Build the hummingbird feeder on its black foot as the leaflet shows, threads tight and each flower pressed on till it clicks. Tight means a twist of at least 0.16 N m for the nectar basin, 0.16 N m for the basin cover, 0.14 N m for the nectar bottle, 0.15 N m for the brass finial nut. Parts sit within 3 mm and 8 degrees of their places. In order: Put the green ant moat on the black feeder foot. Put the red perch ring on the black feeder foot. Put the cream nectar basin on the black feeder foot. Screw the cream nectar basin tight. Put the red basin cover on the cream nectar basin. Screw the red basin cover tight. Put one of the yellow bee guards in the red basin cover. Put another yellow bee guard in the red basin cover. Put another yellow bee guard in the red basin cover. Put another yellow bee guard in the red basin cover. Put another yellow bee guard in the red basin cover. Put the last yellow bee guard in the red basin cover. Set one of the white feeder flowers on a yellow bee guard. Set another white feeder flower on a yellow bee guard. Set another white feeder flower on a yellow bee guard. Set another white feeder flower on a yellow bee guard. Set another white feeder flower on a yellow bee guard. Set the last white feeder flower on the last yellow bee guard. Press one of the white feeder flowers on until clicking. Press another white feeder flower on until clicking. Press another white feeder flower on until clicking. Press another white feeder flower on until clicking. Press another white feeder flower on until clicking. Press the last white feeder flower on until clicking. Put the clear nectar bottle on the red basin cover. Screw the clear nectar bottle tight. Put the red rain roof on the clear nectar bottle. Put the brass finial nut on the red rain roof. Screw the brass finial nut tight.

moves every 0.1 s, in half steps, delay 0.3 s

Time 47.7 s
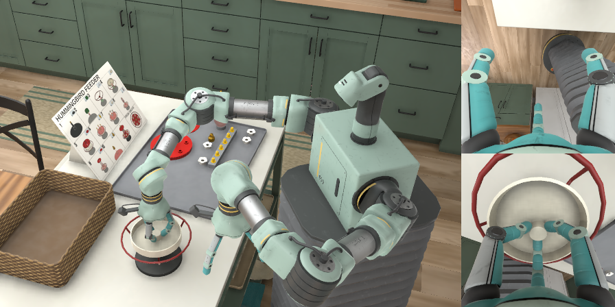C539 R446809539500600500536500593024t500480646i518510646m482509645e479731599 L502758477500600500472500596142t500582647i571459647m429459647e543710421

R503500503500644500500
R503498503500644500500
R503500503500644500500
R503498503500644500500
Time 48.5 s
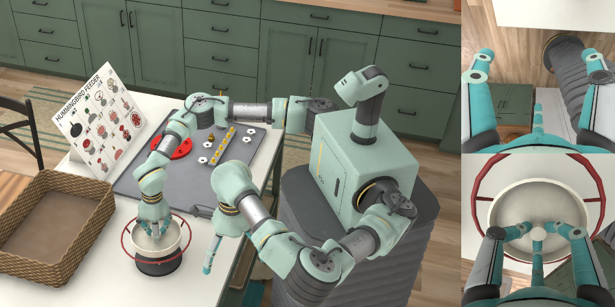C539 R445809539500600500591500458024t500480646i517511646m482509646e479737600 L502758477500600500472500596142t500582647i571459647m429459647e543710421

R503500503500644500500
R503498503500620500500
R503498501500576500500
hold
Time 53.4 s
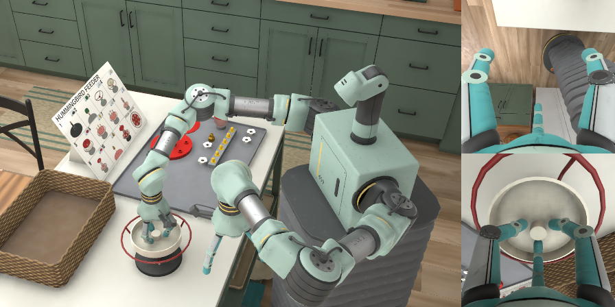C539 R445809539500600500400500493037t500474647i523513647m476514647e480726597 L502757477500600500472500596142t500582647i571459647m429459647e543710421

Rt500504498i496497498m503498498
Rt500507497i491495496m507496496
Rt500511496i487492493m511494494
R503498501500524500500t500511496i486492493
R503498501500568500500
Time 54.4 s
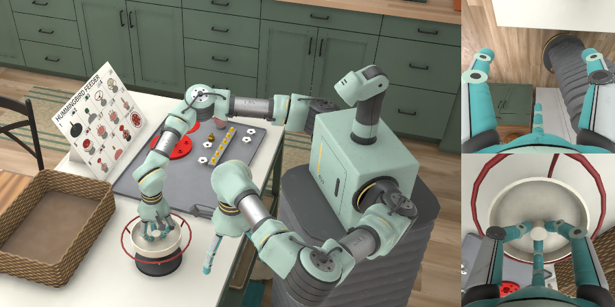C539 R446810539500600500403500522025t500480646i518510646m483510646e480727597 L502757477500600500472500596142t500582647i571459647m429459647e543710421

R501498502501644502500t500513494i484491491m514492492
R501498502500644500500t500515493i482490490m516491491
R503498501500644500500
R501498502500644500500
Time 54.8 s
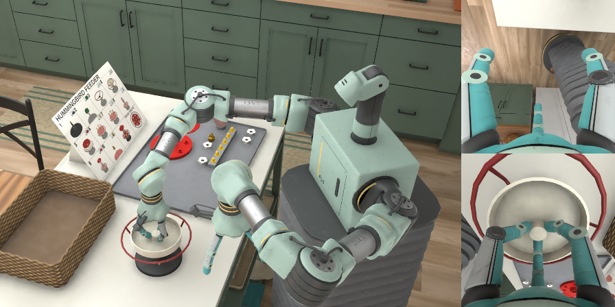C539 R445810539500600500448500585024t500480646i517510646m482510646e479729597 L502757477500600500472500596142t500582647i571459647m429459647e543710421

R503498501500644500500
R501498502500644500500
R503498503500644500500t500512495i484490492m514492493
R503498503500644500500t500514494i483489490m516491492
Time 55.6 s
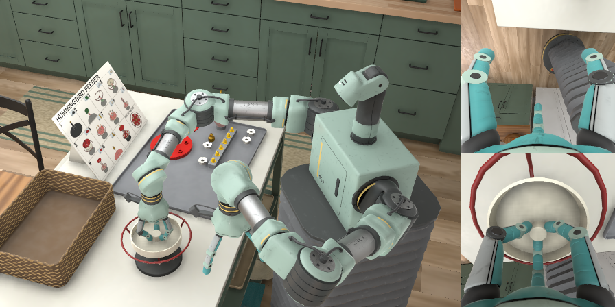C539 R445810539500600500588500547024t500480646i517510646m482510645e479733599 L502758477500600500472500596142t500582647i571459647m429459647e543710421

R503498501500644500500t500513494i482489490m516491492
R503498501500644500500
R503498501500644500500t500512495i484490491m514492493
R503500501500644500500t500513494i482489490m515490492
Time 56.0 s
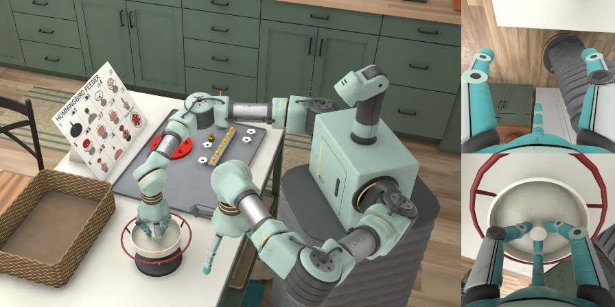C539 R445810539500600500595500468024t500480646i517511646m482510646e479737600 L502757477500600500472500596142t500582647i571459647m429459647e543710421

R503500501500644500500
R503498501500620500500t500511495i484491492m512492494
R503498501500576500500t500510496i486492493m511493495
Rt500511495i484490492m513493494
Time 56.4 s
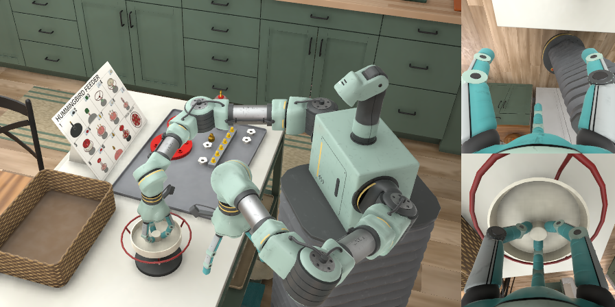C539 R445810539500600500542500409024t500480646i518510646m483510646e480741601 L502757477500600500472500596142t500582647i571459647m429459647e543710421

Rt500509496i487492493m510494495
hold
hold
Rt500507497i490494495m508495496
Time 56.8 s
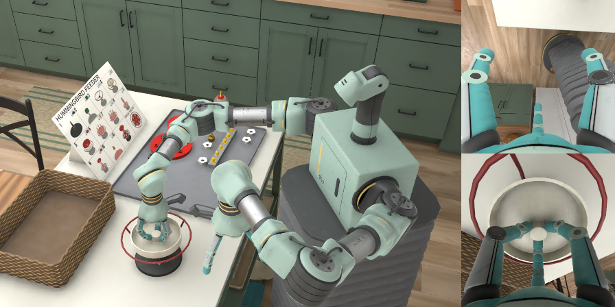C539 R445810539500600500490500401024t500480646i517511646m482510646e480743601 L502757477500600500472500596142t500582647i571459647m429459647e543710421

R503496501t500502499i496498499m503498499
Rt500499500i501500500m499500500
R503494501500498500500t500498500i502501500m498501500
R503496501500490500500t500497500i503502500m497502500
R503498501500474500500t500496500i503502500m496502500
R501498502500436500500t500494500i505503500m495503500
R501498502500400500500t500494500
R502496499500374500500m497502500
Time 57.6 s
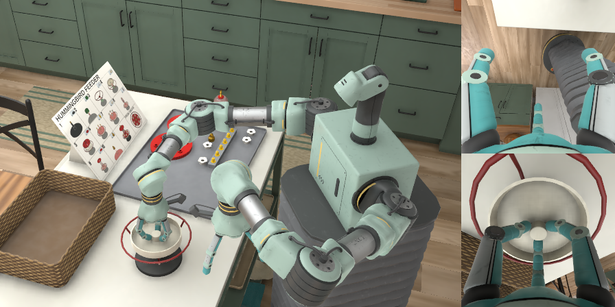C539 R445810539500600500491500400030t500478646i520512646m480512646e480743601 L502758477500600500472500596142t500582647i571459647m429459647e543710421

R502496499500364500500i502501500
R504498501500360500500
R503496501500360500500
R503498501500360500500
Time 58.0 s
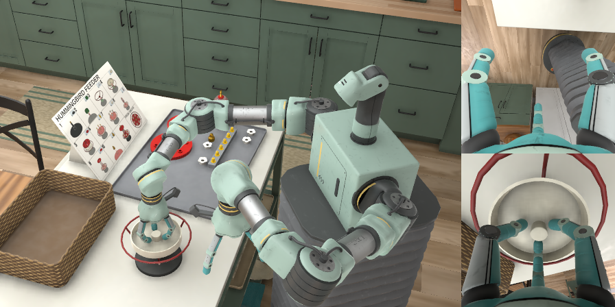C539 R445810539500600500536500407041t500471646i524514647m476514646e480741600 L502757477500600500472500596142t500582647i571459647m429459647e543710421

R503496501500360500500
R503496501500360500500
R503498501500360500500
R503498501500360500500
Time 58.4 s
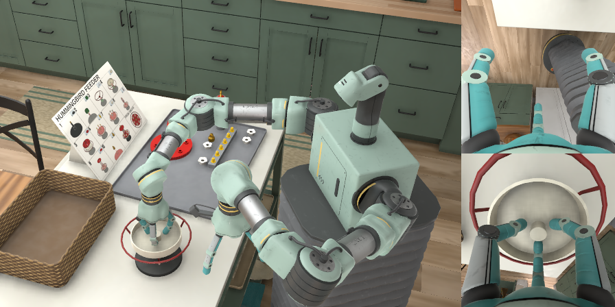C539 R445810539500600500592500460043t500470646i525515647m475515646e479737600 L502757477500600500472500596142t500582647i571459647m429459647e543710421

R503498501500360500500
R503496501500360500500
R503496501500358500500
R503496501500358500500
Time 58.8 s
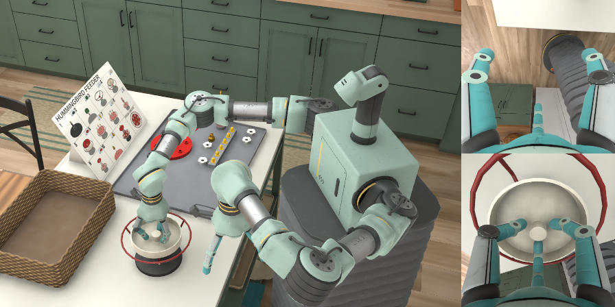C539 R445810539500600500593500537043t500470646i525515647m475515646e479734599 L502757477500600500472500596142t500582647i571459647m429459647e543710421

R503498501500358500500
R503498501500360500500
R503498501500360500500
R503496501500360500500
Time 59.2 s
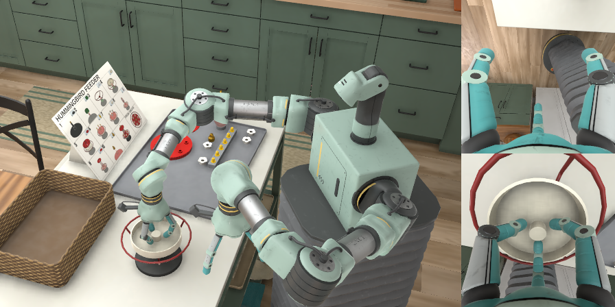C539 R445810539500600500538500593043t500470646i525515647m475515646e479732598 L502757477500600500472500596142t500582647i571459647m429459647e543710421

R503498501500360500500
R503496501500360500500
R503498501500360500500
R503496501500360500500
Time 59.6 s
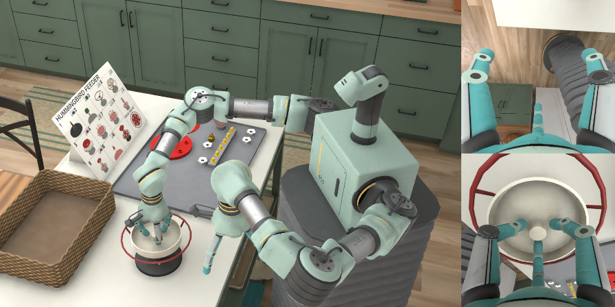C539 R445810539500600500460500592043t500470646i525515647m475515646e479729598 L502758477500600500472500596142t500582647i571459647m429459647e543710421

R503498501500366500500
R503498501500404500500
R501498502500446500500
hold
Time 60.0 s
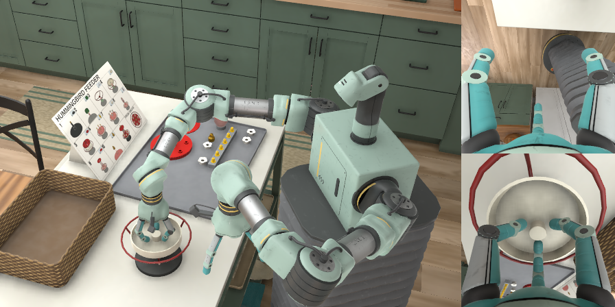C539 R445810539500600500407500536043t500470646i525515647m475515646e480728597 L502757477500600500472500596142t500582647i571459647m429459647e543710421

R503496501
hold
hold
Rt500508500i493496500m506496500
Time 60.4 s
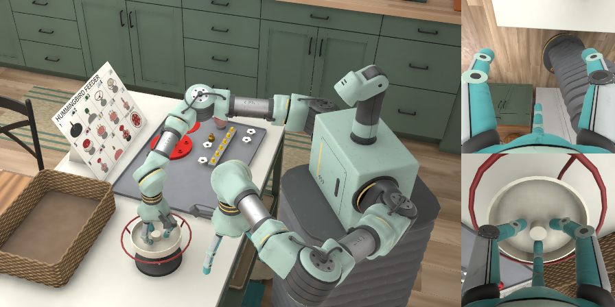C539 R445810539500600500400500494043t500470646i525515647m475515646e480727597 L502757477500600500472500596142t500582647i571459647m429459647e543710421

Rt500501500i498498499m502499500
Rt500507498i490494496m509494497
Rt500504500i496497500m504498500
Rt500504501i498499501m503498501
Rt500502501i504502502m501500502
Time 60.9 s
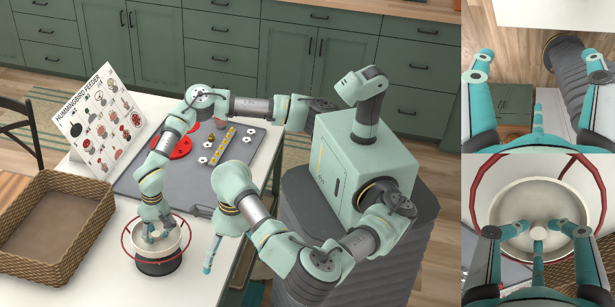C539 R445810539500600500400500494035t500475646i522513647m478513646e480727597 L502757477500600500472500596142t500582647i571459647m429459647e543710421

Rt500502499i496498499m503498499
Rt500509496i488493494m512493494
Rm512493493
Rt500507497i490495495m509495495
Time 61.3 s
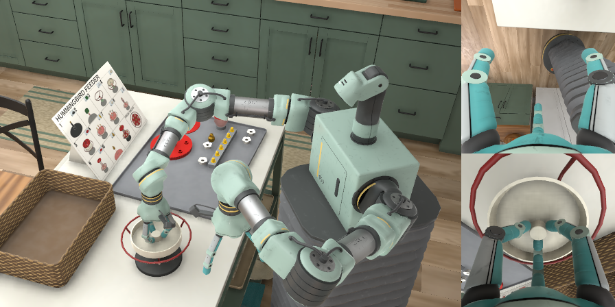C539 R445810539500600500400500494029t500478647i520512647m481511647e480727597 L502757477500600500472500596142t500582647i571459647m429459647e543710421

R503498501500524500500t500508496i489494495m511494494
R503500501500566500500t500510495i487493493m513493493
R503500501500606500500
R502500499500628500500
R502500499500636500500i486494494m512491494
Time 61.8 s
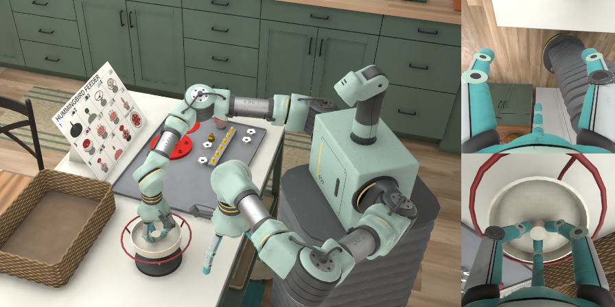C539 R445810539500600500400500496025t500479646i518510646m483510645e480727597 L502758477500600500472500596142t500582647i571459647m429459647e543710421

R503500501500638500500
R501500502500638500500t500512495i484493493m514490492
R501500502500638500500t500513494i482491491m516489490
R501500502500640500500t500515493i481490489m519488488
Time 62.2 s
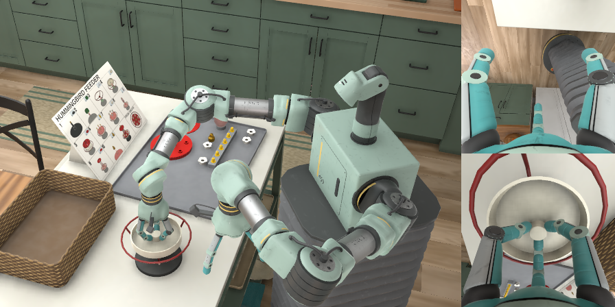C539 R445810539500600500417500556024t500479645i518510645m484510645e480728597 L502757477500600500472500596142t500582647i571459647m429459647e543710421

R501500502501640502500i481490490
R500500500501640502500
R500500500501640502500
R501500502500640500500
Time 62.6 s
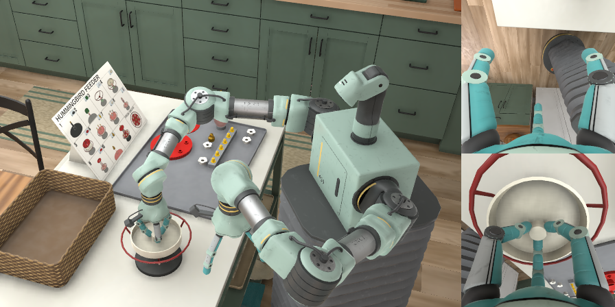C539 R446810539501600500481500598024t500479645i517510645m483509645e479730598 L502757477500600500472500596142t500582647i571459647m429459647e543710421

R501500502500640500500
R501500502500638500500
R501500502500638500500
R501500502500638500500
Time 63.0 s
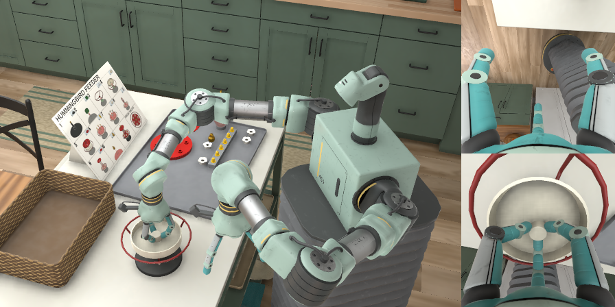C539 R446811539500600500557500582024t500480645i517510645m483510645e479732598 L502757477500600500472500596142t500582647i571459647m429459647e543710421

R501500502500640500500
R501500504500640500500
R501500504500640500500m518487488
R501500504500640500500
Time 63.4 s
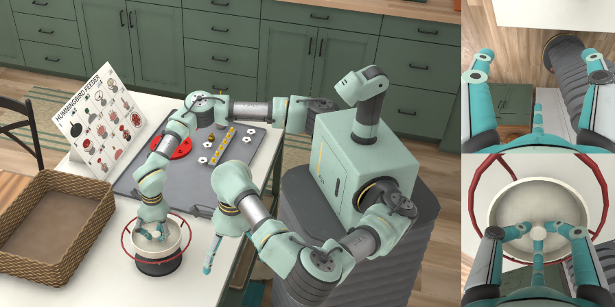C539 R446811539500600500598500518024t500480645i518510645m484510645e479735599 L502758477500600500472500596142t500582647i571459647m429459647e543710421

R501500504502640499500
R501500504502626499500
R501500504500604500500
R503500503500584500500i479493489m516484488
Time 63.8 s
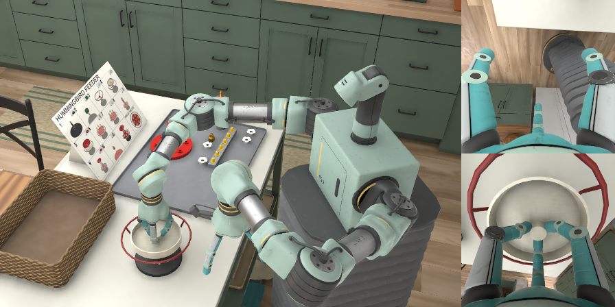C539 R445811539500600499582500443024t500480645i518510645m484510645e479738600 L502758477500600500472500596142t500582647i571459647m429459647e543710421

R504500505500572500500
R506500504500568500500i476496489m513482489
R503500503500566500500i476498489m512481489
R505500502500554500500i475500490m511478489
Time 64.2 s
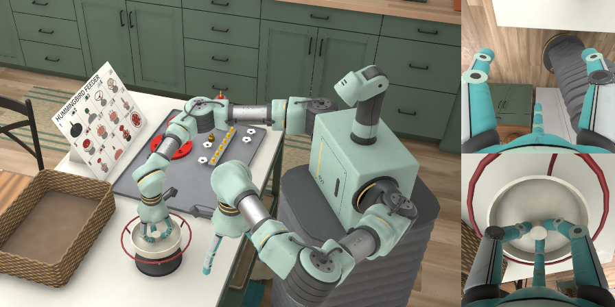C539 R445811539500600500532500405024t500480645i521507646m487512644e480741600 L502758477500600500472500596142t500582647i571459647m429459647e543710421

R503498503500536500500
R503498501i475503490m511476488
Ri476504491m510475488
Ri476506491m510473488
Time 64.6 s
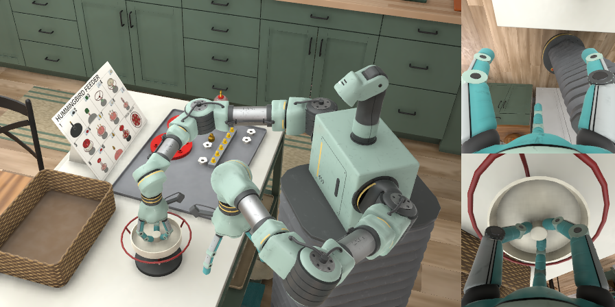C539 R445811539500600500496500400024t500481645i521505645m488515644e480742600 L502757477500600500472500596142t500582647i571459647m429459647e543710421

hold
Rt500511495i481502493m510480491
R501498502t500504499i494500499m504494498
R501496502t500499500i501500500m499500500
Rt500498500i501502500m498501500
R503496501t500497500i502503500m496500500
R503494501t500496500i502503500m496501500
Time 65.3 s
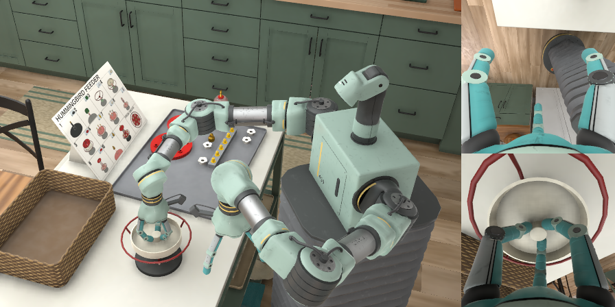C539 R445811539500600500490500401024t500480645i520503645m488516644e480743601 L502757477500600500472500596142t500582647i571459647m429459647e543710421

R503492501t500494501i505507501m491501501
R503484501t500494501i504509501m491499502
R504476501t500495501m492498502
R504460501i501505501m495498501
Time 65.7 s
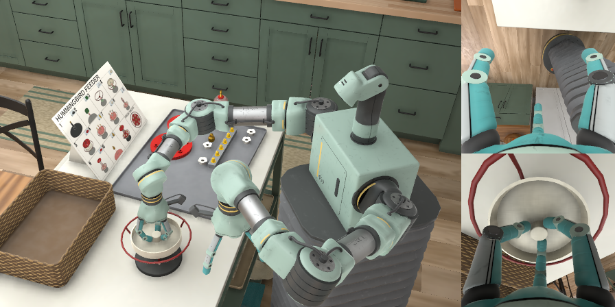C539 R445811539500600500489500401031t500477645i523505645m485517645e480742601 L502758477500600500472500596142t500582647i571459647m429459647e543710421

R503448501
R503448501m498500500
R502458499t500499500m499500500
R504476501
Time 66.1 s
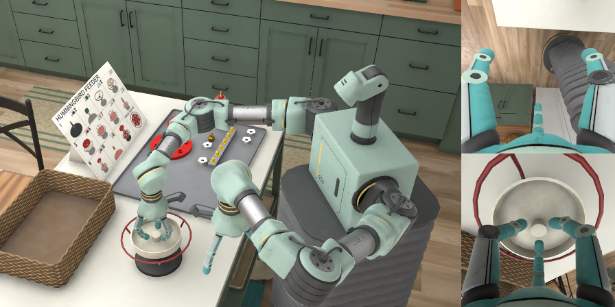C539 R445808539500600500489500401043t500471646i527514646m476516646e480741601 L502758477500600500472500596142t500582647i571459647m429459647e543710421

hold
R503494501
hold
hold
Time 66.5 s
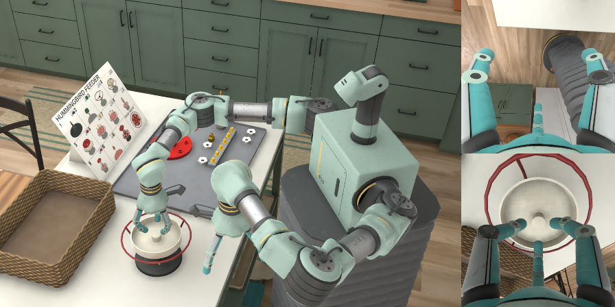C539 R445801539500600500489500401045t500470646i527515647m474515646e480736601 L502757477500600500472500596142t500582647i571459647m429459647e543710421

B500500501
B499499503
B498497507
B497496511
B497495514
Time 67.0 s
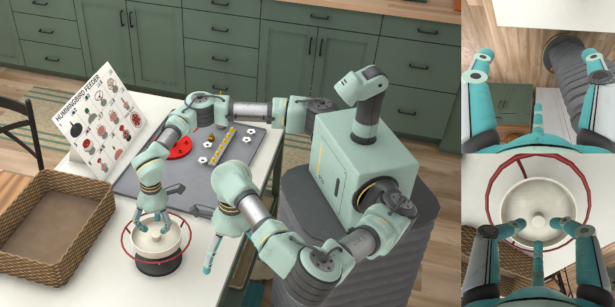C539 R445800539500600500489500401045t500470646i527515647m474515646e480736601 L502757477500600500472500596142t500582647i571459647m429459647e543710421

B496495516
B496494517
B496494516
B496495515
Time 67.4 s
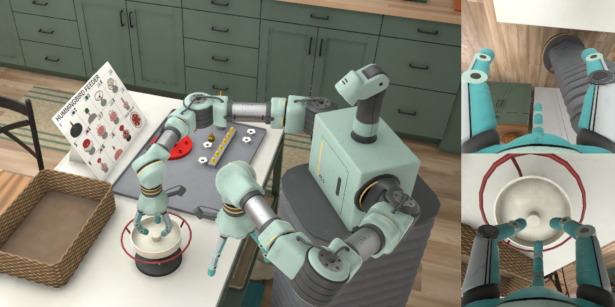C539 R446800536500600500492500400045t500470646i527515647m474515646e479736600 L505757476500600500469500595142t500582647i571459647m429459647e547710421

B497496513
B498497510
B499498506
hold
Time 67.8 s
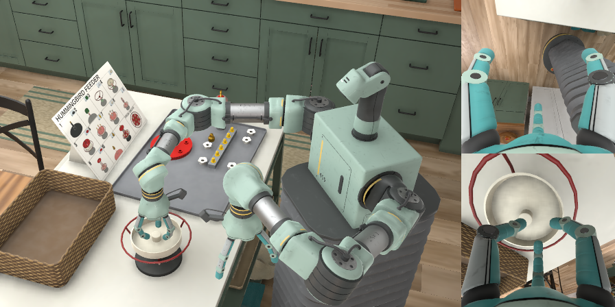C539 R447800532500600500497500400045t500470646i527515647m474515646e477736597 L509757475500600500465500594142t500582647i571459647m429459647e553710422

B499499501
B499499501
B499499503
B499499504
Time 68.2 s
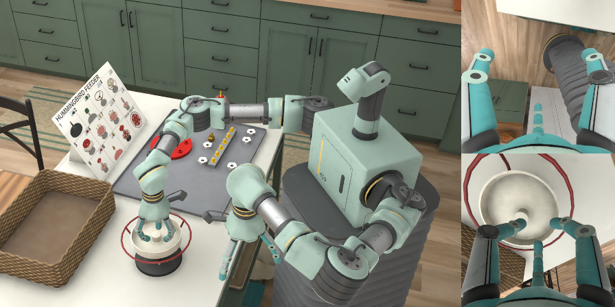C539 R448800530500600500498500400045t500470646i527515647m474515646e476736595 L510758474500600500463500593142t500582647i571459647m429459647e556710422

B499499504
B499498505
B499498506
B498497507
